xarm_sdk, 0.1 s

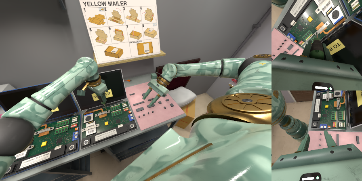R 333 -295 164, 0 71 -71, 100 -1 0, 49. L 500 -84 172, -1 -1 -100, 95 32 -1, 33. Base. Head -36 46. Camera 111 -48 587, 56 -41 -72, -59 -81 0
right.set_servo_cartesian([332.8, -295.1, 163.6, -179.9, -44.9, 89.5])
right.set_gripper_position(377)
left.set_servo_cartesian([499.5, -84.0, 172.4, -179.4, 0.5, 108.7])
left.set_gripper_position(257)
base.move(0.0, 0.0, 0.0)
head.move(-35.9, 46.0)

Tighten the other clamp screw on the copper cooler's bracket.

right.set_servo_cartesian([332.9, -295.1, 163.6, -179.9, -44.9, 89.5])
left.set_servo_cartesian([499.9, -84.3, 174.9, -179.4, 0.5, 108.2])
left.set_gripper_position(181)
head.move(-35.8, 46.0)
